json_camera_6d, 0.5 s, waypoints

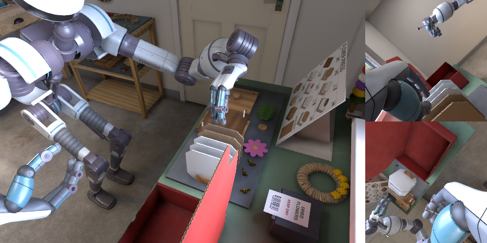R -254 82 531, 43 -76 49, 31 63 71, 46, tips 21 25 153, 30 91 155, 6 91 154. L 128 -17 802, 4 97 25, 52 -24 82, 12, tips 24 -59 149, 30 -91 155, 6 -91 154. Base. Camera 740, -7 -74 -67
{"right": {"position": [-0.254, 0.082, 0.531], "rotation": [0.848, 0.156, -0.507, 0.310, 0.630, 0.712], "gripper": 0.046, "thumb": [0.021, 0.025, 0.153], "index": [0.030, 0.091, 0.155], "middle": [0.006, 0.091, 0.154]}, "left": {"position": [0.128, -0.017, 0.802], "rotation": [-0.856, -0.102, 0.507, 0.516, -0.236, 0.824], "gripper": 0.012, "thumb": [0.024, -0.059, 0.149], "index": [0.030, -0.091, 0.155], "middle": [0.006, -0.091, 0.154]}, "base": [0.000, 0.000, 0.000]}

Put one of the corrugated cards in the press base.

{"right": {"position": [-0.254, 0.082, 0.531], "rotation": [0.848, 0.156, -0.507, 0.310, 0.630, 0.712], "gripper": 0.046, "thumb": [0.021, 0.025, 0.153], "index": [0.030, 0.092, 0.155], "middle": [0.006, 0.090, 0.154]}, "left": {"position": [0.139, 0.018, 0.849], "rotation": [-0.856, -0.103, 0.506, 0.515, -0.236, 0.824], "gripper": 0.012, "thumb": [0.024, -0.059, 0.149], "index": [0.030, -0.092, 0.155], "middle": [0.006, -0.091, 0.155]}, "base": [0.000, 0.000, 0.000]}
